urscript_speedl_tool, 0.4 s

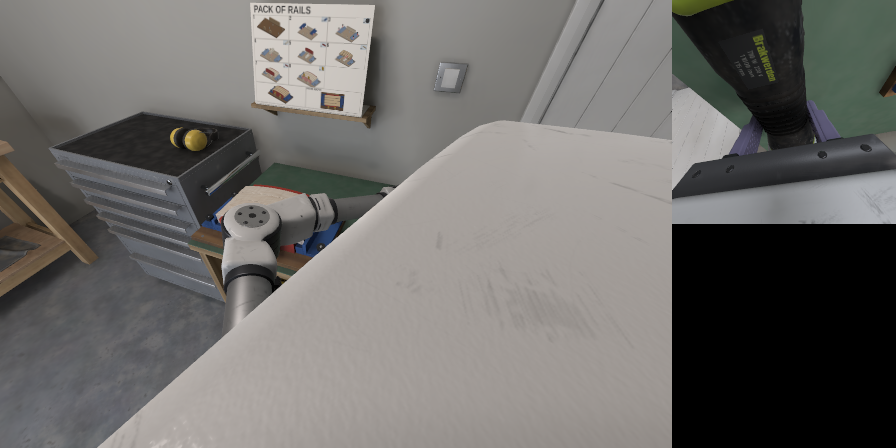R 199 575 582, 15 91 40, -93 -1 36, 59. Base. Head -52 42. Camera 664, 0 67 74, 100 0 0

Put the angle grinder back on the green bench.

speedl(in_tool([0.003, -0.194, 0.040, -0.01, -0.01, -0.04]), a=5)
rq_move(142)
set_base([0.000, 0.000, 0.000])
set_head([0.00, 0.00])
